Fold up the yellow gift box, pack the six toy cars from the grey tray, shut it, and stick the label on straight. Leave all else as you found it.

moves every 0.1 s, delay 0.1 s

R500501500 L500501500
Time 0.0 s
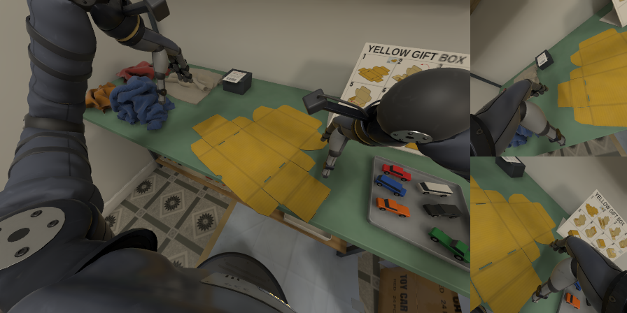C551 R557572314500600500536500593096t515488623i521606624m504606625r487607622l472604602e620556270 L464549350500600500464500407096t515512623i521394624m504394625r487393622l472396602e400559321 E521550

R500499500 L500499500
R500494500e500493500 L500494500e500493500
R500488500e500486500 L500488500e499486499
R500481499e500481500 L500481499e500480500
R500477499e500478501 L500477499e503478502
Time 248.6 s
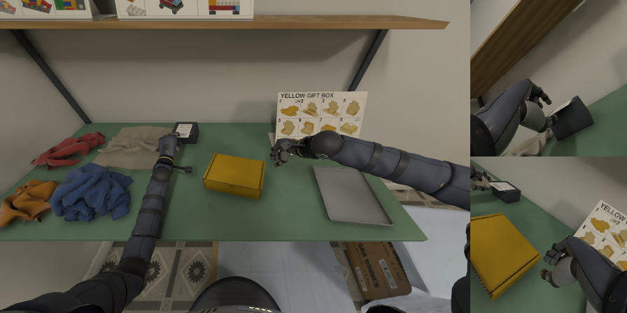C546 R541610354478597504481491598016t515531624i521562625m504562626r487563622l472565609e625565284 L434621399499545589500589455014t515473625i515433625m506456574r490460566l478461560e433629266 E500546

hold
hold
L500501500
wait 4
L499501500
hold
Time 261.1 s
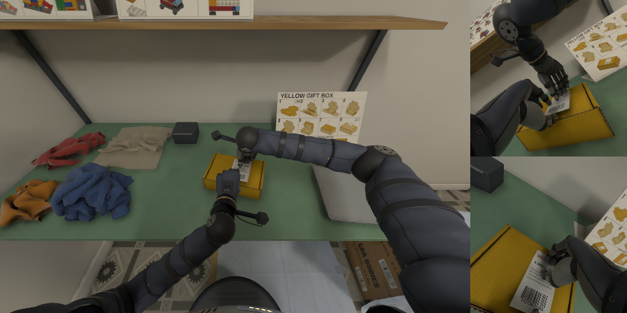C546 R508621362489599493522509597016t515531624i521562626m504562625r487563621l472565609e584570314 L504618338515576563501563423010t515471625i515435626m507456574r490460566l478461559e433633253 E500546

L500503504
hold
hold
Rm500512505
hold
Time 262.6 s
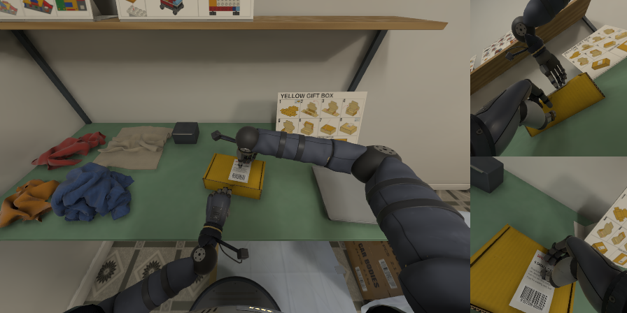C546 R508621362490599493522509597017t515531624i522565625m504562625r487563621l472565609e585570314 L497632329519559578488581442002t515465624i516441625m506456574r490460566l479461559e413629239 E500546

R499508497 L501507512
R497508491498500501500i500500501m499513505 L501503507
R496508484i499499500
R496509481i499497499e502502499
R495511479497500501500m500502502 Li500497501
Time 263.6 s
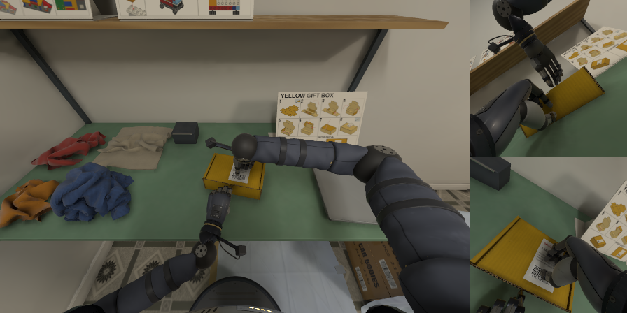C546 R505620350489599492523511597022t515531624i521563625m504572628r487563621l472565609e585570314 L497634332520557580487582444003t515467624i516441625m506456574r490460566l479461560e413629240 E500546

R495508480493500502500m500493499 Li499494501
R496505481493500502500
R496505484494499501500
R498507490m499502500e500500500 Li499494501
R499508496
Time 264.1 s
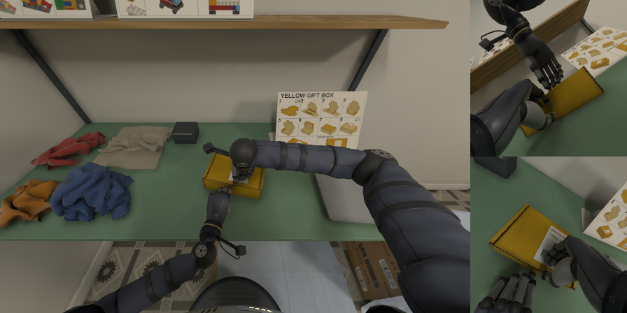C546 R503621339487597482523521595014t515531624i521562625m504558625r487563621l472565609e584573313 L497634332520557579487582444004t515467624i516441625m506456574r490460566l479461560e413629240 E500546

R500508498i501501501m499504500
Rm500504501 Li499493502
Rm500505501 Li498493502
Ri501503502m500505502
R500503498t500493500i501511501m500513501r500507500l500507500 L497499500t500508501i498484501
R501491498t500485500i500520501m501518501r500514500l500513500 L487493493t500516501i498473500
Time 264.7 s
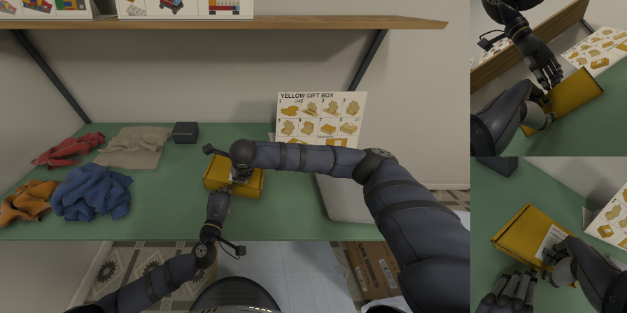C546 R503622339487597481522521595014t515531624i521560625m504560624r488563621l472565609e584572313 L497634332520557579487582444004t515467624i516440625m506456574r490460566l479461560e413629240 E500546

R504481500499499501500t500478500i501531499m501532499r500521500l498522500 L477488490499500501500t500523500i499463497
R512477502502497502500t500479500i499525499m501522500r500517501l500517500 L472485494498502501500t500520500
R521482503504495502500i499511499m500512500r500514500l501510500 L471485501497503501500i501495499e466479505
R527489505505494502500i499501500m499501500r500507500 L471485506496503501500i501507502e465476509
R530494506505493502500i500497500m499498500l501503499 L470486508496502501500i501509502e466474509
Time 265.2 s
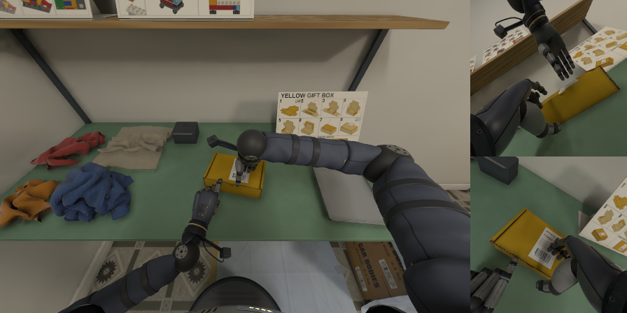C546 R508613339486597483518520596071t515506624i521592625m505591625r487586622l472588609e590568312 L486628330521560577484580442047t515492625i514404623m506456574r490460566l479461560e401622238 E500546

R530496505505493502500 L469486508496502501500
R529496505505493502500 L469486509496503501500i500502500
R529496505505493502500 L470486511496503502500i500501500
R530497505505493502500 L472487514496503502500
R531497505506493502500e532494473 L474489518496503501500
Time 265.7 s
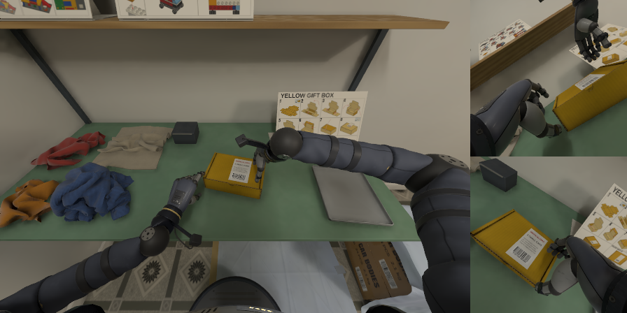C546 R523610342484598490505511599071t515504624i521589625m504590625r487590622l473591608e608567301 L469620334523566571480575437044t515494625i515413625m506456574r490460566l479461560e383606243 E500546

R531496505506493502500 L476490521496504501500
R530496505505493502500 L476491523496504502500
R530497505505493502500 L476491524496504502500
R530497506506493502500 L477491525496504502500
R530497506506493502500 L477491525496504502500
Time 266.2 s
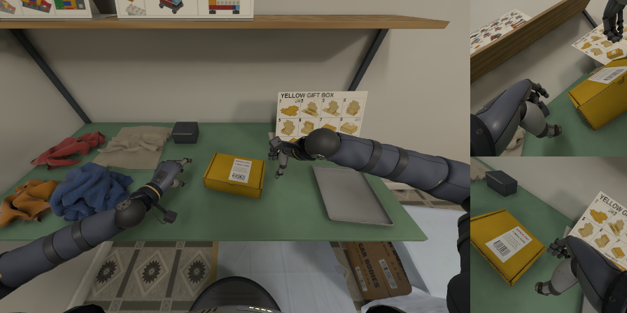C546 R539607345481598498491500600071t515504624i521589625m504590625r487590622l473591608e624564286 L456614345526572564473569433044t515494625i515413625m506456574r490460566l479461560e373590249 E500546

R530497505505493502500 L477491525496504502500
R526497504504495502500 L480492521497503501500
R514498503 L489496511498501501500
R504500501501499501500
L500502500500500500500
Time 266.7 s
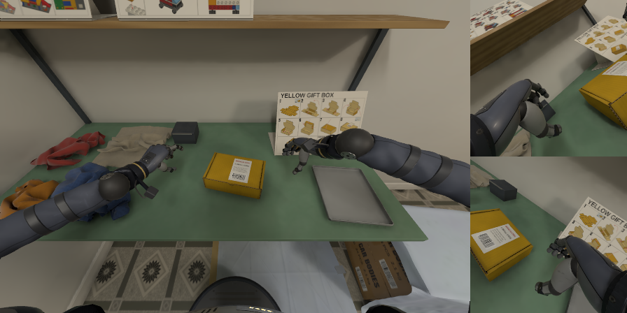C546 R552605348478597504481492598071t515504624i521589625m504590625r487590622l473591608e632562273 L446609356528576558467564431044t515494625i515413625m506456574r490460566l479461560e369578254 E500546

hold
L500501500
hold
hold
hold
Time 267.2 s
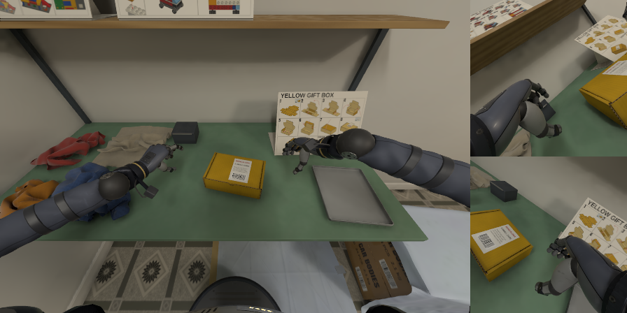C546 R553605348478597504481491598071t515504624i521589625m504590625r487590622l473591608e632562272 L446610356528577558467564431044t515494625i515413625m506456574r490460566l479461560e369578254 E500546

hold
hold
hold
hold
hold
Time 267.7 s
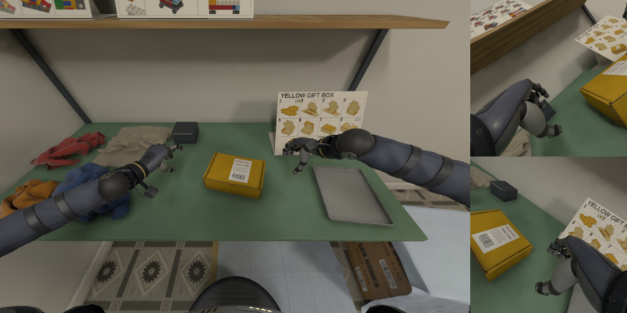C546 R552605348478597504481492598071t515504624i521589625m504590625r487590622l473591608e632562273 L446610356528576558467564431044t515494625i515413625m506456574r490460566l479461560e369578254 E500546

done
